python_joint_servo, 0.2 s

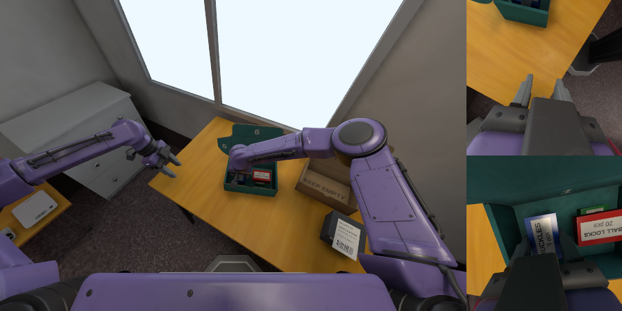R joints 102 10 50 90 -77 -61 107, 520 -33 804, 24 -4 -97, -14 -99 0, 57. L joints 103 68 68 108 -43 -79 -43, 467 235 931, -5 -42 -91, -99 14 -1, 45. Torso joints 747. Base. Head 0 52. Camera 126 0 1456, 62 0 -79, 0 -100 0
right.servo_j([1.772, 0.175, 0.878, 1.578, -1.349, -1.063, 1.868])
right.gripper.move(0.057)
left.servo_j([1.795, 1.192, 1.192, 1.886, -0.750, -1.386, -0.759])
left.gripper.move(0.045)
torso.move(0.747)
base.move(0.000, 0.000, 0.000)
head.move(0.002, 0.906)

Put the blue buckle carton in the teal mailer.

right.servo_j([1.771, 0.173, 0.876, 1.577, -1.349, -1.061, 1.869])
right.gripper.move(0.070)
